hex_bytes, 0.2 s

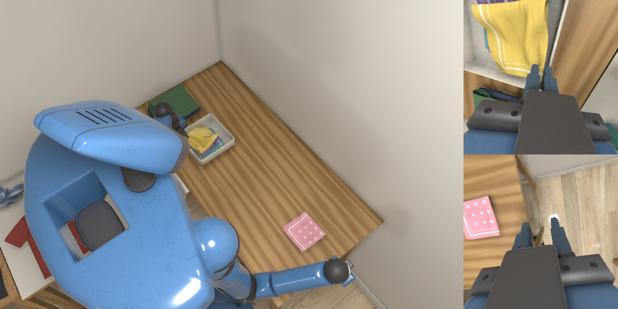R 327 1419 373, 29 92 24, 58 3 -82, 34. L -294 1500 1024, 25 97 6, -76 24 -60, 9. Base. Camera 2378, -4 85 52, 100 5 0

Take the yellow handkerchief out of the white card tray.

800800800800800800A428067FF80382E7FC7F7FFF800800800
